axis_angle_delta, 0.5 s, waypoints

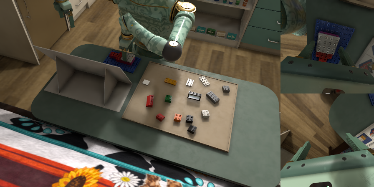R 455 -332 183, 0 0 -100, 35 94 0, 110. L 398 27 55, 1 0 -100, 99 14 1, 74. Base. Camera 1272 590 957, -56 -31 -77, -50 87 2

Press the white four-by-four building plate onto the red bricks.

right position: 0.0 0.0 0.0; rotation: 0.78 -0.63 0.03 0.3
left position: 0.0 0.0 0.0; rotation: 0.94 0.33 0.00 0.7; gripper: 3.8
base: 0.0 0.0 0.0
